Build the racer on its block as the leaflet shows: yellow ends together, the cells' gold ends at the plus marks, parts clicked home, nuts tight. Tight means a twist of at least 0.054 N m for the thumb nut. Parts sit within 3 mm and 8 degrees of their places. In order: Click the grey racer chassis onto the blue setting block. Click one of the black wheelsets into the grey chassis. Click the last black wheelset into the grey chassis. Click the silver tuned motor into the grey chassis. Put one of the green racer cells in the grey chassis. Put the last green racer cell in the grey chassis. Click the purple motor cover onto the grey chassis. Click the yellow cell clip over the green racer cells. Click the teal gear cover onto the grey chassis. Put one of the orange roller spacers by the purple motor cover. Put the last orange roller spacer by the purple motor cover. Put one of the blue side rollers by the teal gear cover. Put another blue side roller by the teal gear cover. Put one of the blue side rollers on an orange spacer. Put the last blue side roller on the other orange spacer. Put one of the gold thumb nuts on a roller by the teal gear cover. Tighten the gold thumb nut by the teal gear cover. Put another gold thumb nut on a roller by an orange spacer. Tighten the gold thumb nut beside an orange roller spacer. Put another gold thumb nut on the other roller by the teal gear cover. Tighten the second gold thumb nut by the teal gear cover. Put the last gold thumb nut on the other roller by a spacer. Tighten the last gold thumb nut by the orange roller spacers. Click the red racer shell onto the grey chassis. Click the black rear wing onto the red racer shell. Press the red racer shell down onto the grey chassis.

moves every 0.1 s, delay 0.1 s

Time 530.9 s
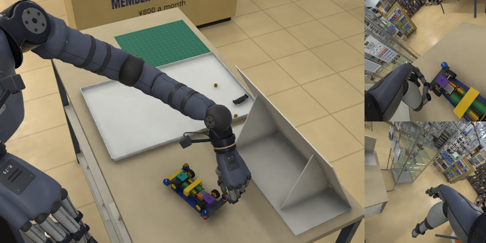C545 R453633337500600500590500457096t515488623i521606624m504606625r487607622l472604602e377615294 L531739425500600500459500591001t518465605i518441608m507457571r491460563l479460556e463689500

Li500497500
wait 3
Lt500501500m500500502r500500501
Lt500502501i500499500m499499504r499500502l500500502
hold
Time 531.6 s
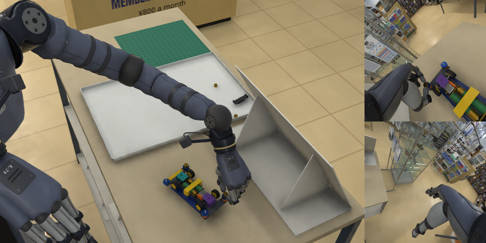C545 R453633337500600500590500457096t515488623i521606624m504606625r487607622l472604602e377615294 L531739426500600499459500591006t518468605i518438608m507457572r491460563l479460556e463689500

Lt500500501r500500502
L500500500501500500500l500501501
L499501500t500495500i500505500r500500501l500501502
Lt500495500
